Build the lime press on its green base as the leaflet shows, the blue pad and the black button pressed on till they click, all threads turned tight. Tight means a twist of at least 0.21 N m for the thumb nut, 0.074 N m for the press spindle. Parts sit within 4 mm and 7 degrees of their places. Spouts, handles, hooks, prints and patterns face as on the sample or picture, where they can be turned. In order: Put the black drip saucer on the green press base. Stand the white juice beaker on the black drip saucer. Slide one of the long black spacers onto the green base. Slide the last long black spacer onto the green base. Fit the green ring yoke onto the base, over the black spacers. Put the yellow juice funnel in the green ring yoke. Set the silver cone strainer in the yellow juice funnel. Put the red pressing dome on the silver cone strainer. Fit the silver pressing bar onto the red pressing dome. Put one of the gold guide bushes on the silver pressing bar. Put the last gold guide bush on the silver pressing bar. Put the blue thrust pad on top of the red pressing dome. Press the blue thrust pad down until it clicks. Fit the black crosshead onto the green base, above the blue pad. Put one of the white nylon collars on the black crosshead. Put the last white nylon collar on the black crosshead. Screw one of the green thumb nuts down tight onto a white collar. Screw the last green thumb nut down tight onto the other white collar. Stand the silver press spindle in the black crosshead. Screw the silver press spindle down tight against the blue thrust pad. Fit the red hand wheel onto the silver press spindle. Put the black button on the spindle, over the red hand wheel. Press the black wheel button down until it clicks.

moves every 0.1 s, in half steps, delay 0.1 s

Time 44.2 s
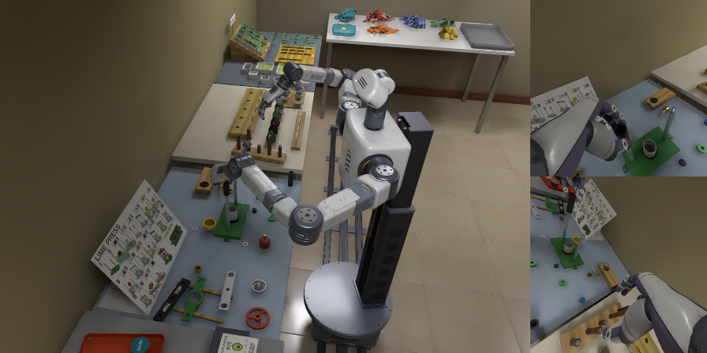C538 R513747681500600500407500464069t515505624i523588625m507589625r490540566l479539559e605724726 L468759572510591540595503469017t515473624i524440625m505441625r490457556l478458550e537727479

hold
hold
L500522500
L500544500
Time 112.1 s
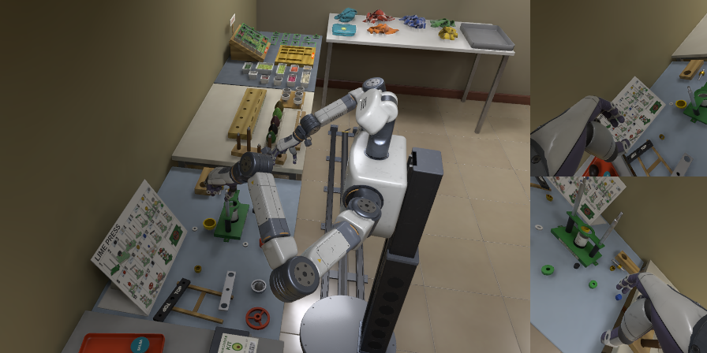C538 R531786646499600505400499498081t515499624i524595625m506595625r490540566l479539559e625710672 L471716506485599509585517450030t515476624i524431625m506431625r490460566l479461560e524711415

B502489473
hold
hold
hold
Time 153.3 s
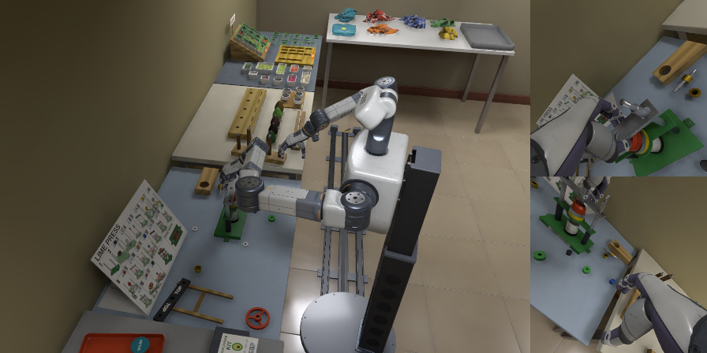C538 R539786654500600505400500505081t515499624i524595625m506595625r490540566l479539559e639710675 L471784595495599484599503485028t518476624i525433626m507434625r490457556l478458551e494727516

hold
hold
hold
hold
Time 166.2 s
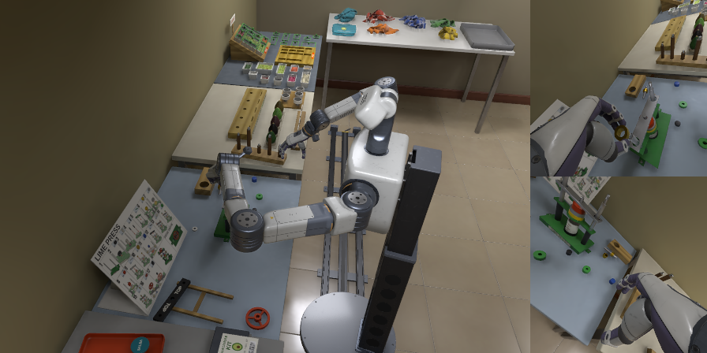C538 R540786654500600505400500505081t515499624i524595625m506595625r490540566l479539559e638710675 L468762572517597515567499425021t515475624i524439625m506439625r490457556l478458551e493718464

hold
hold
L498518502500500502500
L495534505498500504500
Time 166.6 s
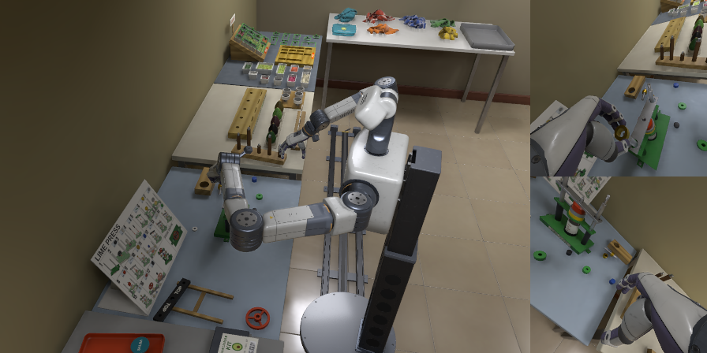C538 R539786654500600505400500505081t515499624i524595625m506595625r490540566l479539559e638710675 L468762572517597515567500426021t515475624i524439625m506439625r490457556l478458551e493718465

L495542505
L498540502
L500534500
L502524498
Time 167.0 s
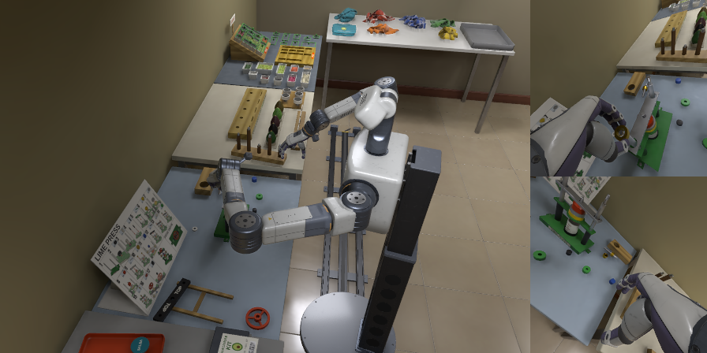C538 R539786654500600505400500505081t515499624i524595625m506595625r490540566l479539559e639710675 L467769573516598514567500426021t515475624i524439625m506439625r490457556l478458551e493721466

L502512500500500502500t501487497m500507497
Lt501490498i499505498m500505498
hold
L500498500
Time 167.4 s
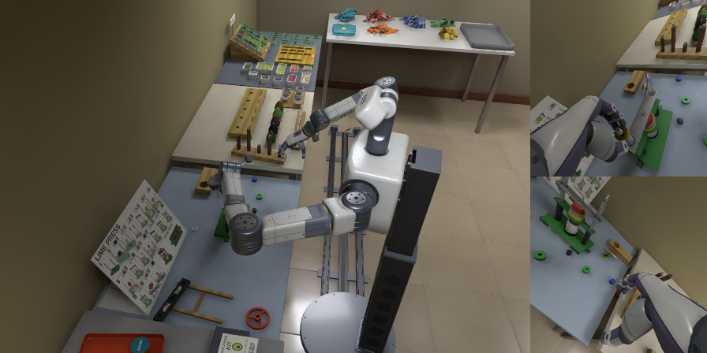C538 R539786654500600505400500505081t515499624i524595625m506595625r490540566l479539559e639710675 L468773573515598514567500426021t515475624i524439625m506439625r490457556l478458551e493723466

hold
hold
hold
L500498500
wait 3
L498524498
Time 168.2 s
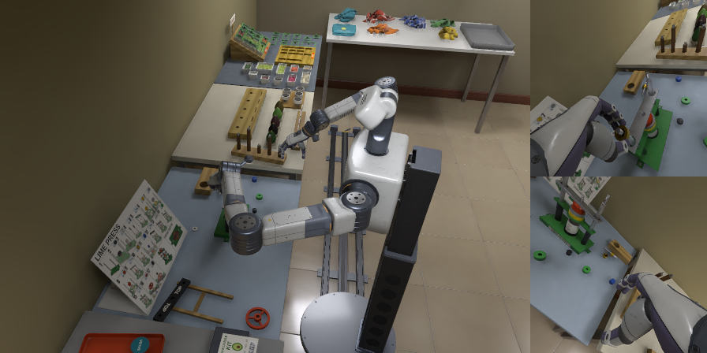C538 R539786654500600505400500505081t515499624i524595625m506595625r490540566l479539559e639710675 L468772573515598514567500426021t515476624i524439625m506439625r490457556l478458551e493723466

L498548498e500514502
L498560498
L498550500t500488497
L498538500
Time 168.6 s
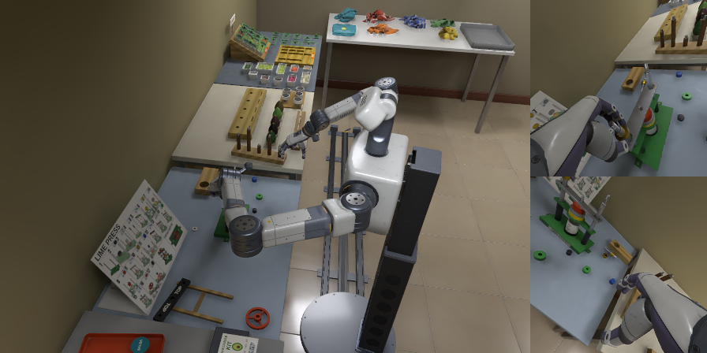C538 R539786654500600505400500505081t515499624i524595625m506595625r490540566l479539559e639711675 L468782572515598514567500425021t516476624i524439625m506439625r490457556l478458551e493726466

L498526498
hold
hold
L498500500t500487497i498507498m500506497
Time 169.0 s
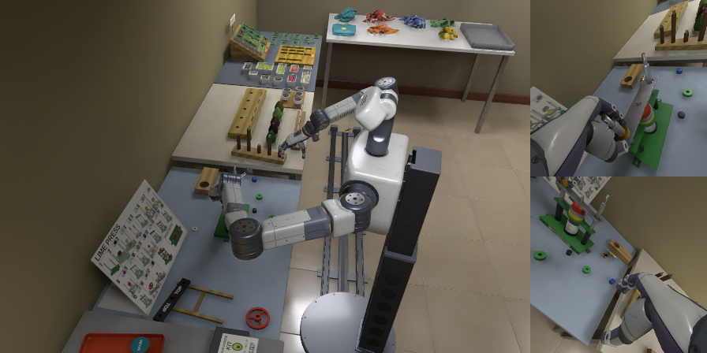C538 R540786654500600505400499505081t515499624i524595625m506595625r490540566l479539559e639711675 L468786572515598514567500425021t516475624i524439625m506439625r490457556l478458551e493729466

Lt500485496m500507497
R494502499500502500500t500506500i499493500m500494500 Lt500488497i499506498m500506497
R472512495496510500500t500512500i499487500m500488500 L498498500t500496499i500502499m500502499
R447522491492520501500t500512500i500488500m500488500 L498496500t500501500i501499500m500499500
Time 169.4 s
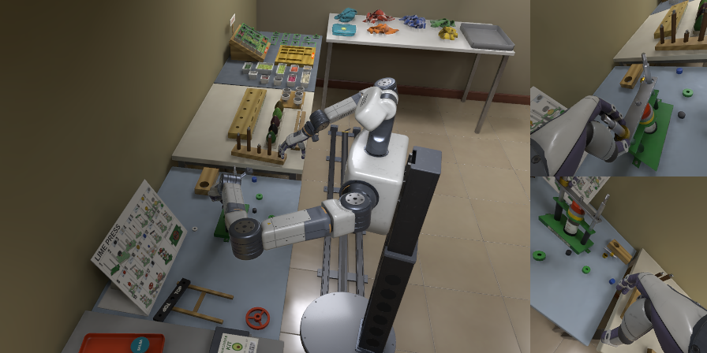C538 R539786654500600505400500506075t515502624i524591625m506591625r490540566l479539559e638711675 L468786572515598514567500425021t516475624i524439625m506439625r490457556l478458551e493729466

R423534488488528502500t500503500i500498500m500499500 Lt500503500i500497500m500496500
R409538487486534502500t501512499i500494500m500495499r500500498l500501499 L498494498t500505500i500495500m500495500
R403540484485536504500t500502500i500498500m500498500r500500501l501500500 L495470493t499516500i501479500m500480500r500500503l500500503
R403540482485536504500t500512499i500492500m500492499r500500499l501500499 L488448484i500479500m500480500r500501504l500501503
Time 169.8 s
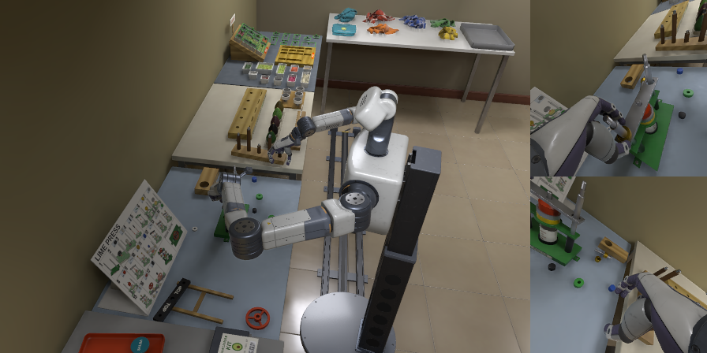C538 R525792652499600496403500524058t515511624i524583625m506585625r490540565l478539559e627738677 L467785572515598514567500426028t516478624i524436625m506436625r490457556l478458551e493728466

R406542480487536506500t499497500i500501500m500499500r500500501l500500501 L473464454498494502500t499508500i500485500m500485500r500502507l501502506
R407540482487536508500t500497500m500501500 L461500423496490503500r500501504l500501504
R405542482489536509500l500500501 L456528404496488503500t500499500r500499504l500500503e524500436
R403540482489538509500e415562451 L456540402496486503500r500500502l500500502
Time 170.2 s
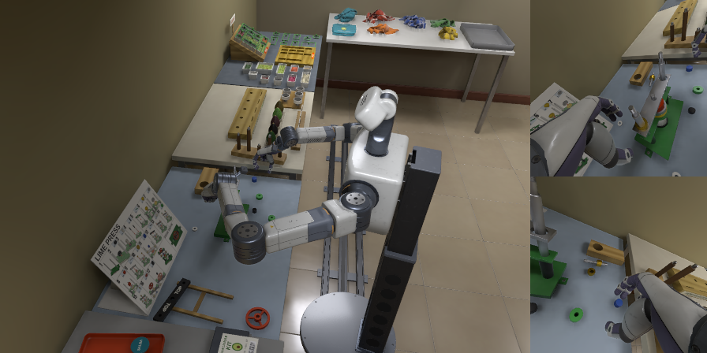C538 R502802647492599486414500551052t515514624i524581625m506581625r490540566l478539559e609762669 L461780561513598513570500429059t515491624i524416625m506417625r490459563l478460557e495726459

R405542482489538509500 L456544404496486503500r500500502
R407542484489536511500 L455546406496486503500
R409544485490536513500 L456546404495486505500r500501501l500500501
R409540485492536513500 L454546404495486505500r500501501
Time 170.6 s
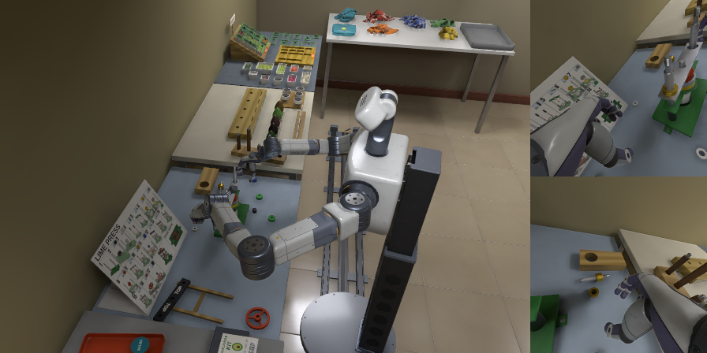C538 R482810644481596480431501572054t515512624i524581625m506581625r490540566l479539560e591774658 L451789540509599511577500436059t515491624i524416625m506416625r490459565l478460558e500727447

R423534484493530511500 L456546404494486503500
R439528488495524509500 L456546404494488503500r500500501l501501501e522504468
R466516496499514506500 L456544404494488503500e519504474
L455542406493486505500e519504476
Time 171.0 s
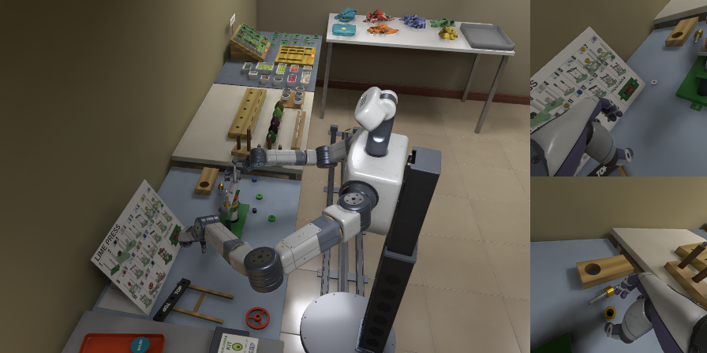C538 R466817641470594481446501584054t515512624i524581625m506581625r490540566l479539560e577780645 L441799520505600507583500444059t515491624i524416625m506416625r490460566l479461560e506730439

L457544406494486503500
L457546406496486503500
L454546404496486503500
L455544406494486503500
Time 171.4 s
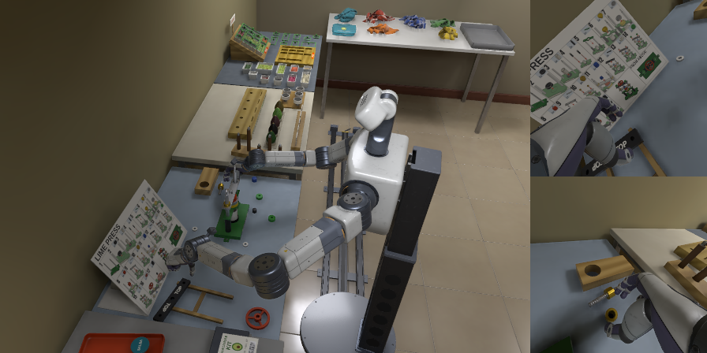C538 R466817641470593481447500585054t515512624i524581625m506581625r490540566l479539560e576780644 L432809500502600504588500453059t515490624i524416625m506416625r490460566l479461560e509731435

L462538421494488503500
R500500500 L469530438496490503500
L482518466
L494504487
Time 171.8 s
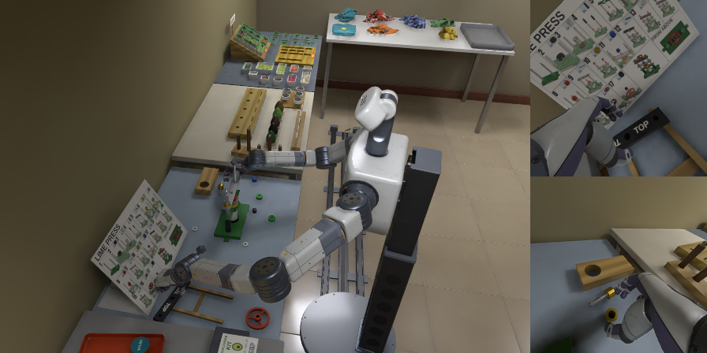C538 R466817641470593482447500585054t515512624i524581625m506581625r490540566l479539560e576780644 L425816485501600501591500459059t515490624i524416625m506416625r490460566l479461560e510734434

L500500500
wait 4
L500502500
hold
hold
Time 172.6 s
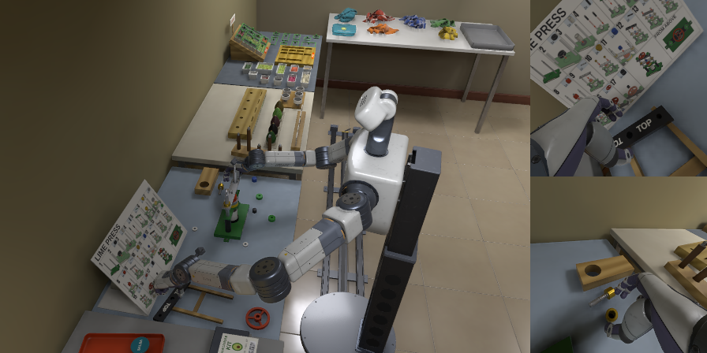C538 R466817641470593481447500585054t515512624i524581625m506581625r490540566l479539560e576780644 L424816484500600500592500460059t515490624i524416625m506416625r490460566l479461560e510735434

hold
R498520498t500506500i500495500m500495500
R499538494498500500500
R499542494i500495500m500495500
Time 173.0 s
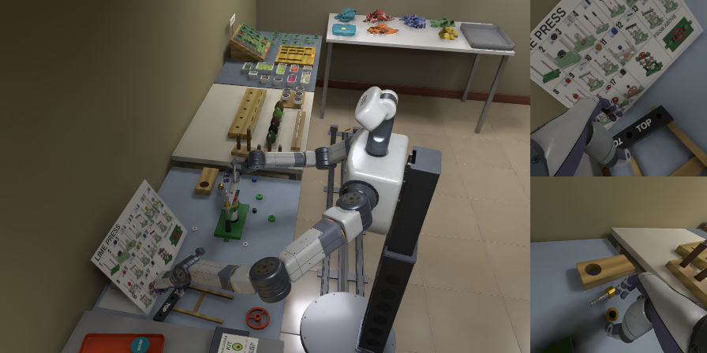C538 R466818641470593482447500585052t515513624i524580625m506581625r490540566l479539560e576781643 L424816484500600500592500460059t515490624i524416625m506416625r490460566l479461560e510735434

R498534498t500504500i500495500m500495500
R500526500t500504500i500495500m500495500
R500520500i500495500m500496500
R500512500t500504500i500495500m500496500
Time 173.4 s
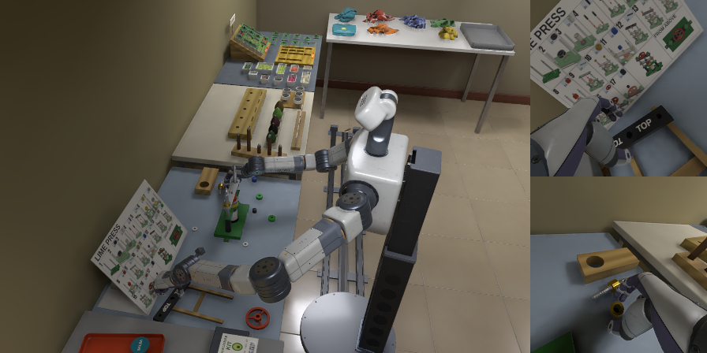C538 R466826640470593481447500585037t515520624i524572625m506573625r490540566l479539560e576783641 L424816484500600500592500460059t515490624i524416625m506416625r490460566l479461560e510735434

Rt500504500i500495500m500496500
R500500500t500504500i500495500m500496500
Rt500504500i500495500m500496500
Rt500504500i500495500m500496500
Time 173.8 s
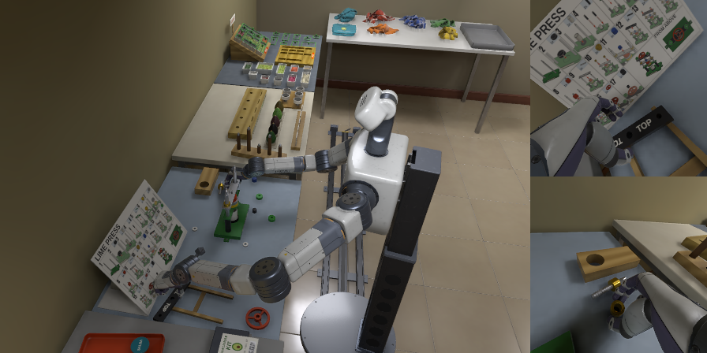C538 R466827640470593481447500585028t515525624i524566625m506568625r490540566l479539560e576783641 L424816484500600500592500460059t515490624i524416625m506416625r490460566l479461560e510735434

Rt500504500i500495500m500496500
Rt499500500i500495500m500500501
Rt500503499i500499499m500499499
Rt500511497i499497498m500496498r500500498l500500498
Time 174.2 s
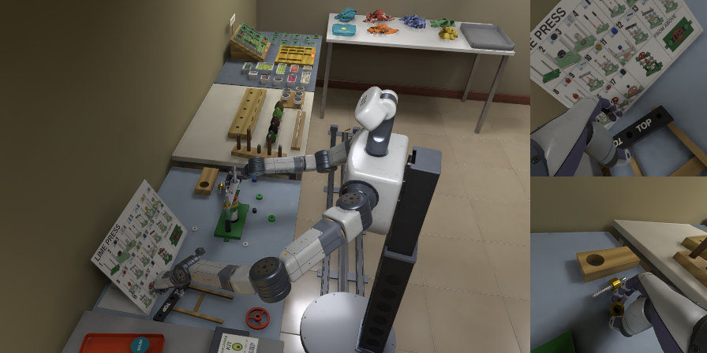C538 R466827640470593481447500585024t515525625i524562626m506566626r490540566l479539560e576783641 L424816484500600500592500460059t515490624i524416625m506416625r490460566l479461560e510735434

Rt502517496i499495498m500493497r500500497l501500497
Rt501512497i499495499m500495498
Rm500494498r500500497l501501497
R500498500t500511497r500500497
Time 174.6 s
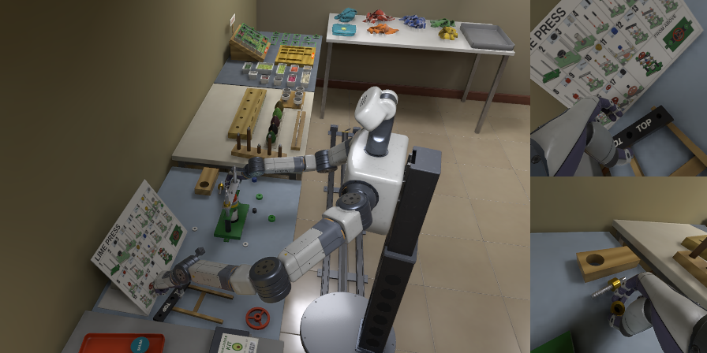C538 R466827640470593481447500585020t516529624i524562625m506566625r490540563l479539557e576783641 L424816484500600500592500460059t515490624i524416625m506416625r490460566l479461560e510735434

R500486500i499494498l500500498e499494508
R500470500m499493498r500500497l500500498e499490512
R500442500t501512497l500500498e496484516
R500420500r500501497l500501498e494480519
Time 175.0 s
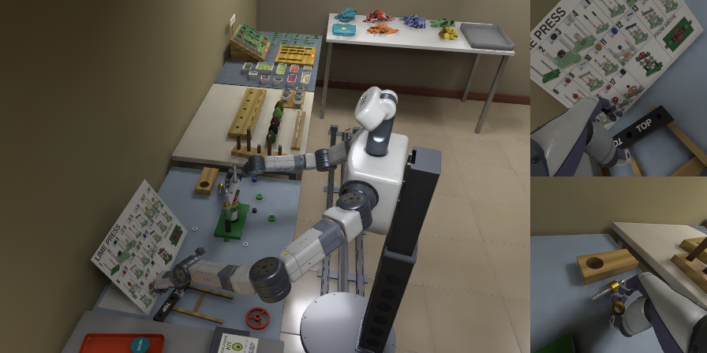C538 R466823640470593481447500585020t515528624i524561625m506566625r490540560l479540554e576782642 L424816484500600500592500460059t515490624i524416625m506416625r490460566l479461560e510735434

R500404498500498500500t501514496i499494498m500492497l500501498e489476523
R503398494502494500500t501515496e489472523 Le498494502
R504400484502484500500t501516495i499493498m500491497r499501499l500501499e491470525
R507410477504474502500l500501499
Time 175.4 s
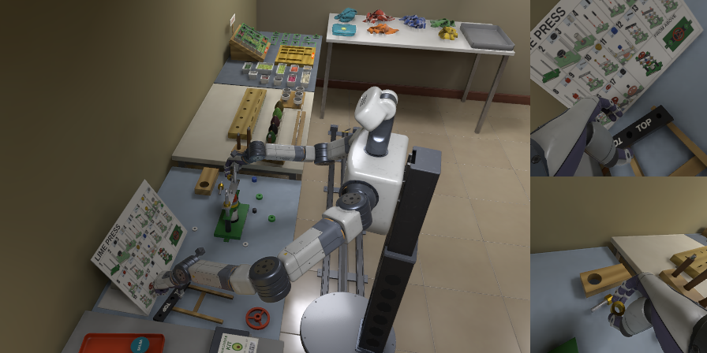C538 R466803639470593481445499583020t515529624i524561625m506566625r490541557l479541552e574777646 L424817484500600500592500460059t515490624i524416625m506416625r490460566l479461560e510735434

R510428471504466502500
R510444467504464502500m500490496r500501499
R508450467502464502500
R510446465502464500500
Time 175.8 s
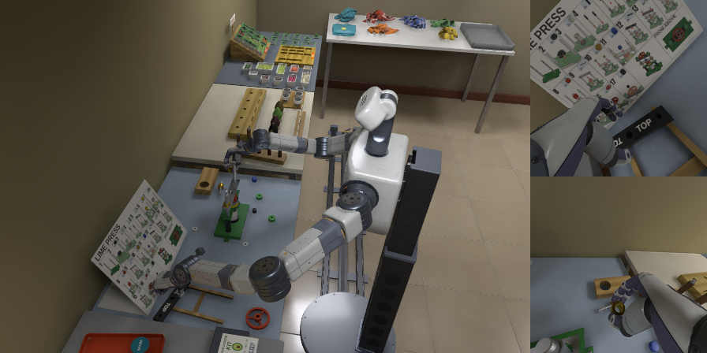C538 R468790633473593477429496570019t516529624i524561625m506566625r490542557l478542551e574772651 L424816484500600500592500460059t515490624i524416625m506416625r490460566l479461560e510734435

R512438465500464500500
R515428464498464498500
R517420464497464496500
R517414462495464493500
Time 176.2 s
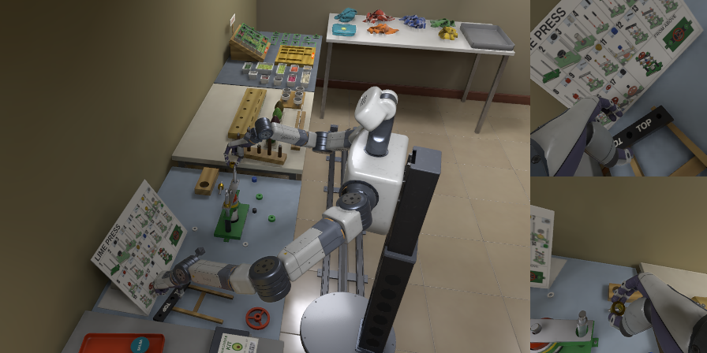C538 R471775625481594471412497546019t516529624i524561625m506566625r490542556l478542551e573767655 L424816484500600500592500460059t515490624i524416625m506416625r490460566l479461560e510734435

R515424458497464494500e471458508
R512440453497464496500
R508474453498470498500
R501498458498478500500
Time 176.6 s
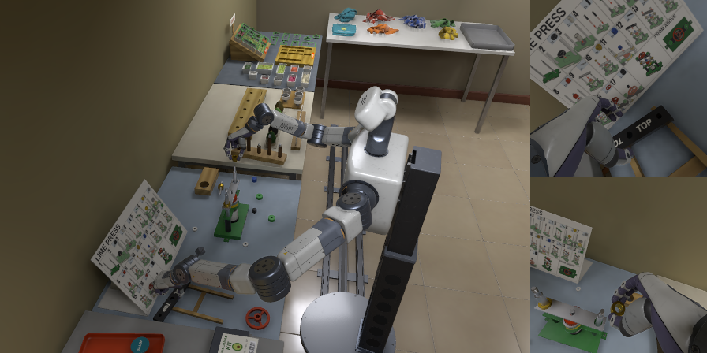C538 R474761615493593465402501522019t516529624i524561625m506566625r490542556l478542551e567759657 L424816484500600500592500460059t515490624i524416625m506416625r490460566l479461560e510734435

R499508474500488500500
R499504492500496500500
hold
hold
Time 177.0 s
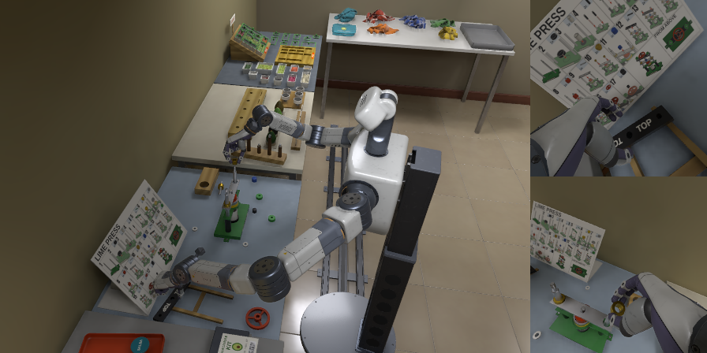C538 R474762611496593465401501514019t516529624i524561625m506566625r490542556l478542551e566759655 L424816484500600500592500460059t515490624i524416625m506416625r490460566l479461560e510734435

R501498492512500501500
R500498484522500503500
R500496486518500502500 L500500500
R501498494
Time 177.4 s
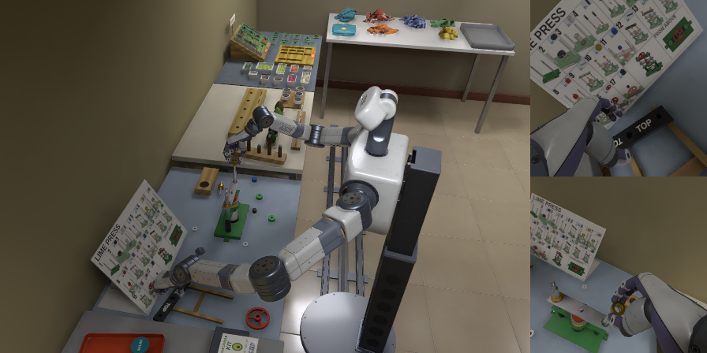C538 R475762609495596474401498514019t516529624i524561625m506566625r490542556l478542551e564758654 L424816484500600500592500460059t515490624i524416625m506416625r490460566l479461560e510734435

hold
hold
R500520502498498500500
R498540500496498501500
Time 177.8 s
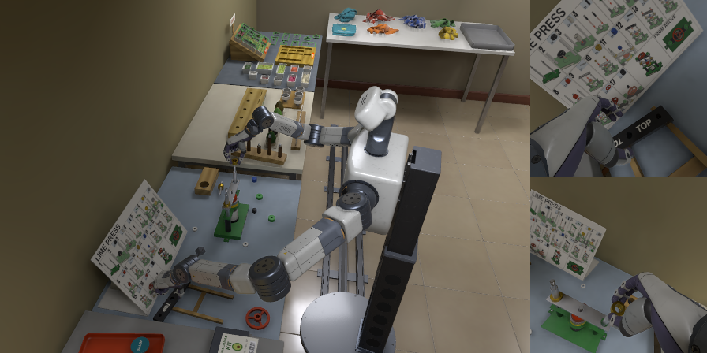C538 R475761609494597475401498515019t516529624i524561625m506566625r490542556l478542551e563758654 L424816484500600500592500460059t515490624i524416625m506416625r490460566l479461560e510734435

R500548502
R500544502
R500534500
R500524500
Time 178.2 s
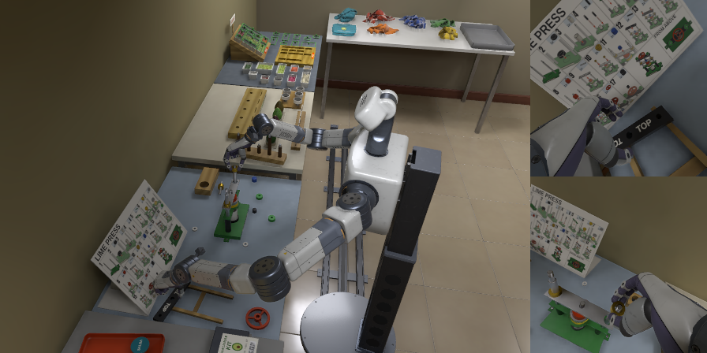C538 R474771609494596473401498514019t516529624i524561625m506566625r490542556l478542551e567762654 L424816484500600500592500460059t515490624i524416625m506416625r490460566l479461560e510734435

R500512500
hold
hold
hold
R500524498
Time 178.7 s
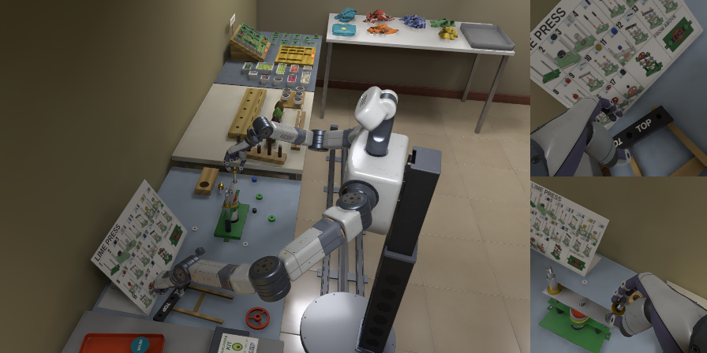C538 R474773609494596473401498514019t516529624i524561625m506566625r490542556l478542551e568764654 L424816484500600500592500460059t515490624i524416625m506416625r490460566l479461560e510734435

R500548498
R502558498
R500550496
R500538496
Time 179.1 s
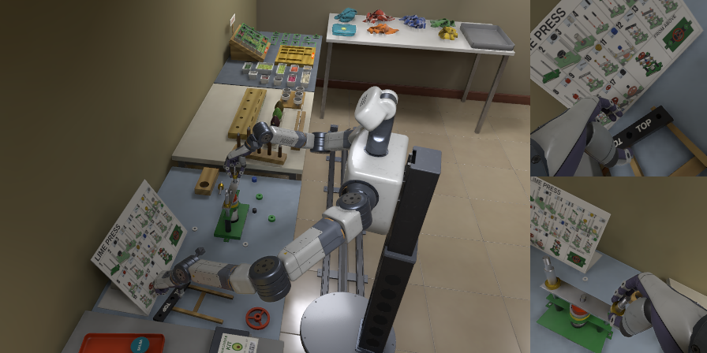C538 R474781609494596473401498514019t515529624i524561625m506566625r490542556l478542551e571767653 L424816484500600500592500460059t515490624i524416625m506416625r490460566l479461560e510734435

R500522496
R500510498
hold
R500502498500500498500
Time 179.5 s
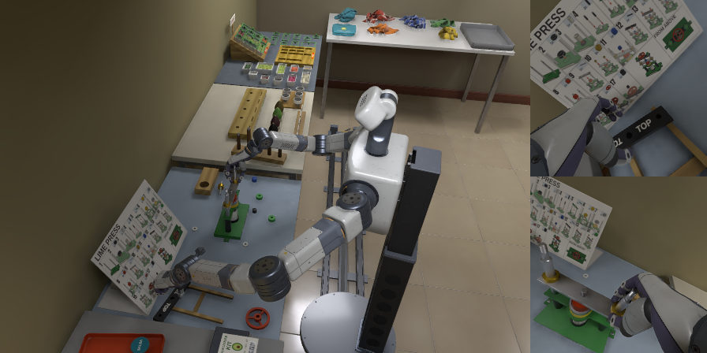C538 R474786609494596473401497514019t515529624i524560625m506566625r490542556l478542551e572769652 L424816484500600500592500460059t515490624i524416625m506416625r490460566l479461560e510734435

hold
hold
R500502496
R499502496
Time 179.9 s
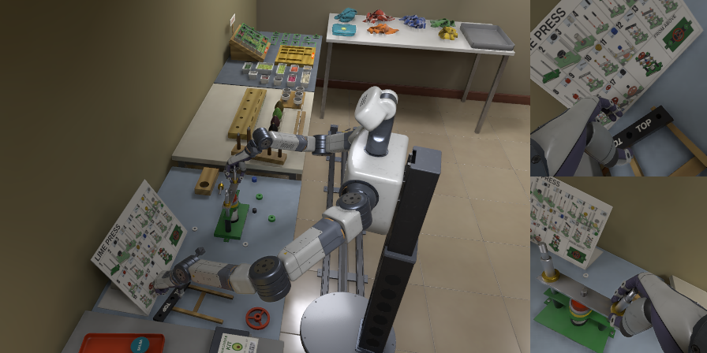C538 R474786609494596473401498514019t515529624i524560625m506566625r490542556l478542551e572769652 L424816484500600500592500460059t515490624i524416625m506416625r490460566l479461560e510734435

R499498496
R498492498500500500500
R502492498
R504494500
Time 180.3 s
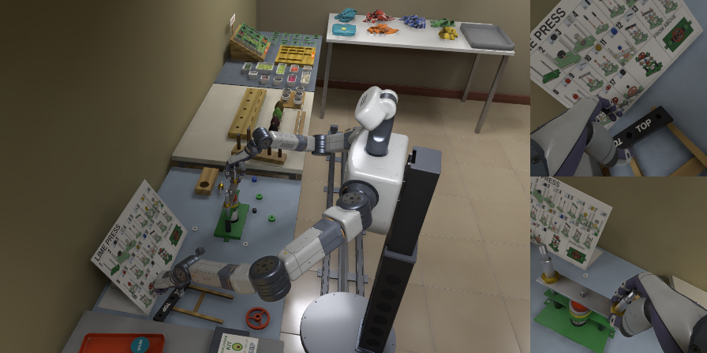C538 R474786609494596473401498514019t515529624i524560625m506566625r490542556l478542551e572769652 L424816484500600500592500460059t515490624i524416625m506416625r490460566l479461560e510734435

hold
R502498500
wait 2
R502504500
R502508500
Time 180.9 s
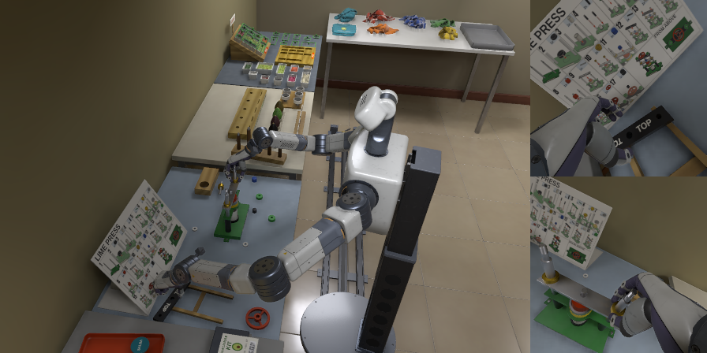C538 R475786609494596473401498514019t515529624i524560625m506566625r490542556l478542551e572769653 L424816484500600500592500460059t515490624i524416625m506416625r490460566l479461560e510734435

hold
hold
hold
R502494500
R502486500
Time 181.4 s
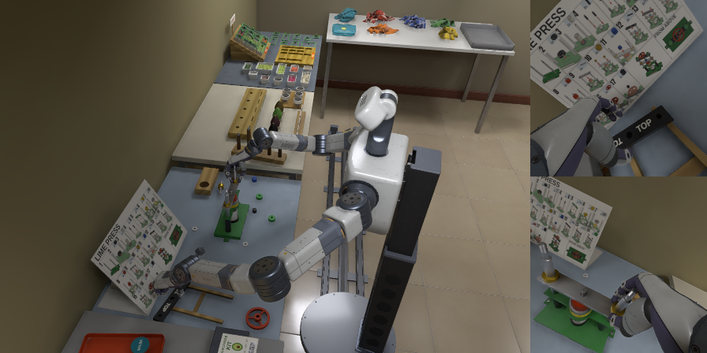C538 R475786609494596473401498514019t515529624i524561625m506566625r490542556l478542551e572769653 L424816484500600500592500460059t515490624i524416625m506416625r490460566l479461560e510734435

hold
R502492500t502514496i498492497m500489496r500501499
hold
hold
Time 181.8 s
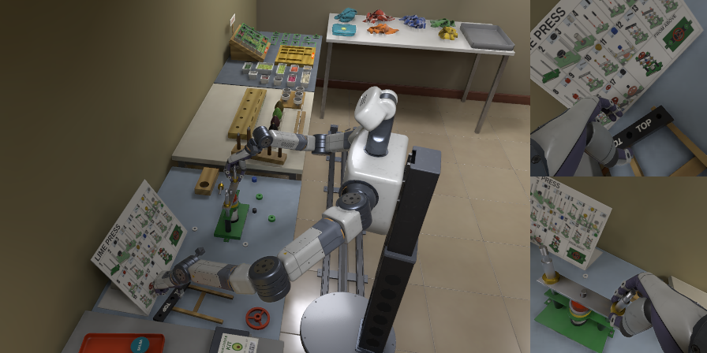C538 R475785609494596473401498514019t515530624i524561625m506566625r490542556l478542551e572769653 L424817484500600500592500460059t515490624i524416625m506416625r490460566l479461560e510734435

R502500498501500504500
R502502498501500506500
R502508498
R502512498500500502500
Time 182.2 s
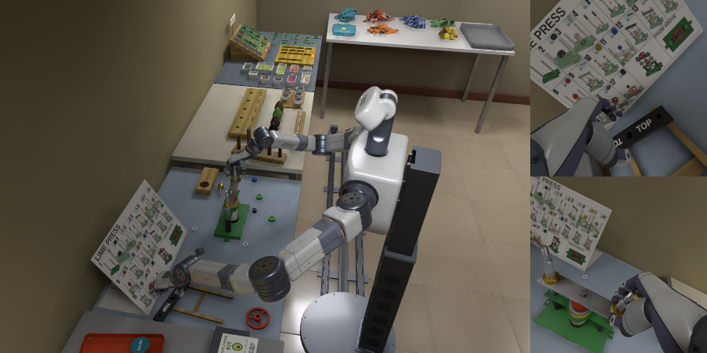C538 R475785609492596474401496514019t515529624i523561625m506566625r490543556l478542551e573769653 L424816484500600500592500460059t515490624i524416625m506416625r490460566l479461560e510734435

R502510498
hold
hold
R502500498t501507498i499496499m500494498
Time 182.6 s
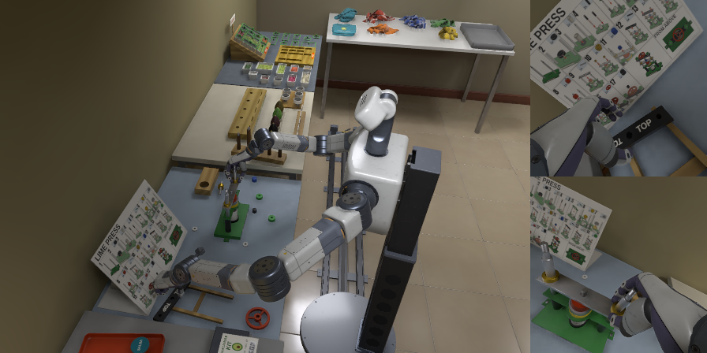C538 R475786609491596474401495514019t515529624i523561625m506566625r490543556l478542551e574770653 L424816484500600500592500460059t515490624i524416625m506416625r490460566l479461560e510734435

Rt500499500i500499500m500499500
R502498498t500498500i500502500m500502500
Rt500496500i500504500m500504500
Rt500491501i500512500m500509500r500499502l500499501
R500500500i500513500m500508499r500498506l501497503
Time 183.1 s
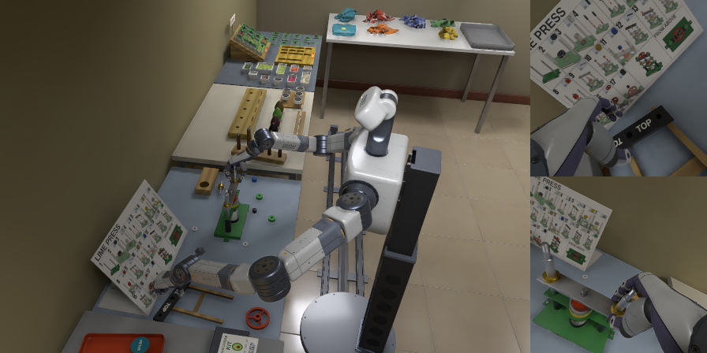C538 R475786609491596474401495514024t515527624i524563625m506569626r490543556l478542551e573770653 L424816484500600500592500460059t515490624i524416625m506416625r490460566l479461560e510734435

Ri500509500m501504499r500499504l501498505
Rt500498500i500503500m501500500r500497504l500499503
Rt500495499i500504500m500503500r500499505l500500502
R500498500t500495499i500504500m500504500l500500502
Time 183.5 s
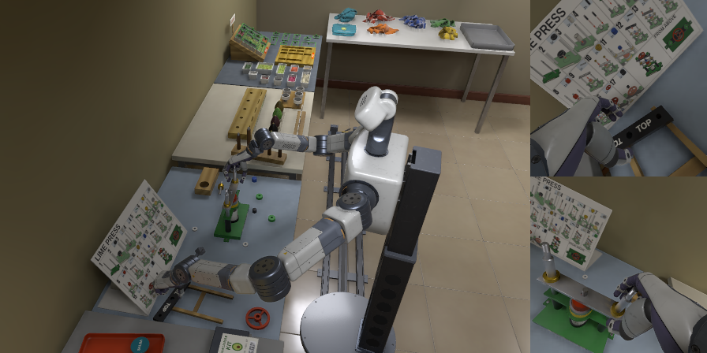C538 R475786609491596474401495514041t515519625i524575625m506576625r490541561l479539555e573770653 L424816484500600500592500460059t515490624i524416625m506416625r490460566l479461560e510734435

Rt500495500i500504500m500504500
R500498500r500500502l500500502
R500494502
R503474508r500500501l500500502
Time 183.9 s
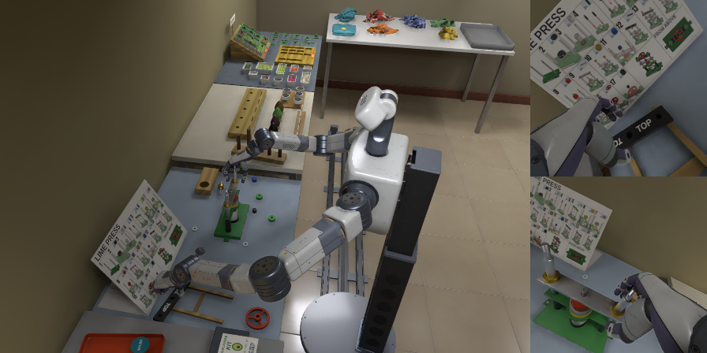C538 R475786609491596474401495514050t515514624i524579625m506580625r490540565l478539557e573770653 L424816484500600500592500460059t515490624i524416625m506416625r490460566l479461560e510734435

R506458517502502500500
R511474540506510501500e511480524
R519508561508520499500l501500501
R521542573510526497500
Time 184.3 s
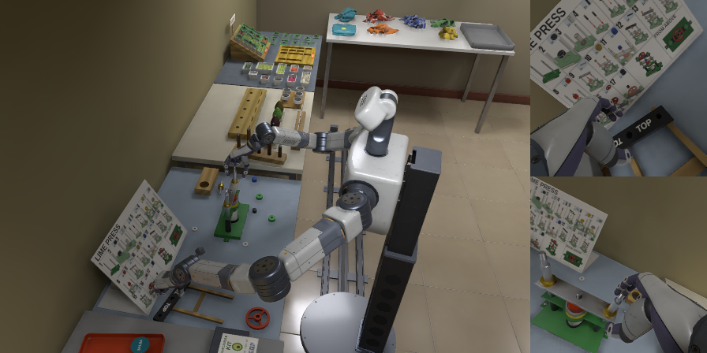C538 R476780613490597476402494517051t515514624i524580625m506580625r490540566l478539559e574767655 L424816484500600500592500460059t515490624i524416625m506416625r490460566l479461560e510734435

R521560573510528497500
R523566573512530498500
R525562574511530495500
R529558576511530493500
